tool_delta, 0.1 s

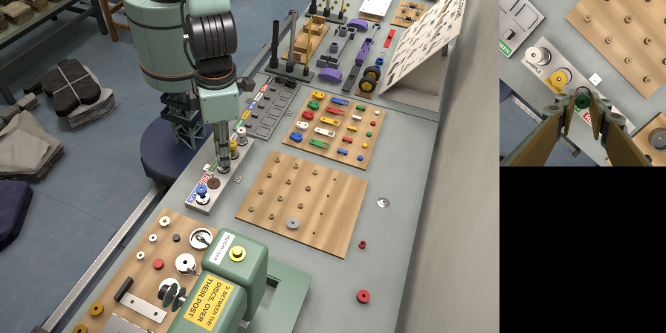R -72 725 660, 1 100 0, 20 0 -98, 25. Base. Camera 1590, 0 76 65, 100 0 0

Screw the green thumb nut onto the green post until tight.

R499499500500499540495 B500500500
